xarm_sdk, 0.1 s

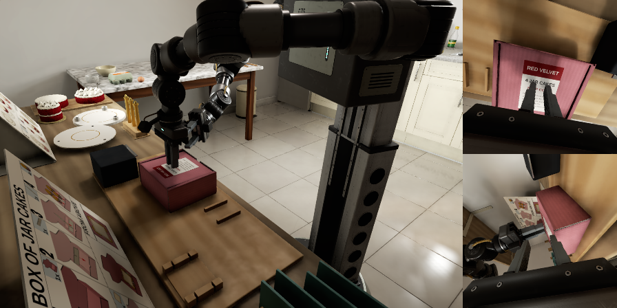R 455 -155 121, 61 78 -12, -13 -5 -99, 40. L 525 -40 108, 3 1 -100, 32 -95 0, 17. Base. Camera 626 727 528, -31 -83 -46, -94 34 1
right.set_servo_cartesian([455.4, -154.5, 121.4, -96.9, 4.2, -38.8])
right.set_gripper_position(310)
left.set_servo_cartesian([524.9, -39.9, 107.8, 179.9, -1.8, 18.9])
left.set_gripper_position(129)
base.move(0.0, 0.0, 0.0)

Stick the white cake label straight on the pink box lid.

right.set_servo_cartesian([465.1, -190.6, 133.2, -97.0, 4.2, -38.9])
left.set_servo_cartesian([515.0, -43.9, 99.6, 180.0, -1.7, 18.9])
